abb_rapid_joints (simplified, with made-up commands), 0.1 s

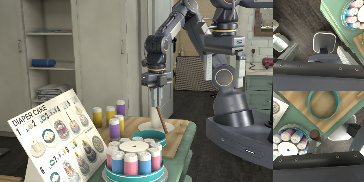R joints 44 17 58 114 -38 68 119, 379 -231 214, 0 -1 -100, -100 -5 0, 11. L joints -23 13 -1 85 -18 90 24, 416 161 375, 0 0 -100, 0 -100 0, 110. Torso joints 576. Base. Camera 1102 884 576, -48 -85 -23, -87 50 -2
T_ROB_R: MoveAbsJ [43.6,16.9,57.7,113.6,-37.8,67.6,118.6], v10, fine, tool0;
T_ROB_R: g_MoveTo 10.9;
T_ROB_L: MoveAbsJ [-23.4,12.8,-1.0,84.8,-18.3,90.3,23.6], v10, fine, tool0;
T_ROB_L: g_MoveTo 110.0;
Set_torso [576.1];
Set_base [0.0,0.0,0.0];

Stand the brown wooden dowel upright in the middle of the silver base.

T_ROB_R: MoveAbsJ [30.6,23.9,55.0,107.7,-46.8,76.3,123.6], v600, fine, tool0;
T_ROB_R: g_MoveTo 0.5;
T_ROB_L: MoveAbsJ [-23.4,12.7,-1.0,84.9,-18.2,90.4,23.6], v10, fine, tool0;
